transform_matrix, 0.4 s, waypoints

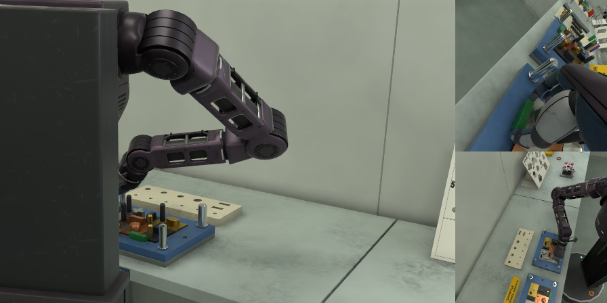R 291 23 868, 1 0 -100, 39 92 0, 28, tips 12 11 105, 12 66 105, 6 37 53, -8 36 47, -18 35 43. Base. Camera -949 -392 1371, 96 11 -25, 13 -99 3
matrix: -0.919 0.393 0.008 0.291 0.393 0.919 -0.004 0.023 -0.009 0.000 -1.000 0.868; gripper: 0.028; thumb: 0.012 0.011 0.105; index: 0.012 0.066 0.105; middle: 0.006 0.037 0.053; ring: -0.008 0.036 0.047; little: -0.018 0.035 0.043
base: 0.000 0.000 0.000

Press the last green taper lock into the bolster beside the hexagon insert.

matrix: -0.919 0.395 0.008 0.292 0.395 0.919 -0.005 -0.007 -0.010 -0.001 -1.000 0.903; gripper: 0.037; thumb: 0.012 0.005 0.105; index: 0.012 0.073 0.105; middle: 0.006 0.036 0.060; ring: -0.008 0.035 0.050; little: -0.018 0.034 0.047
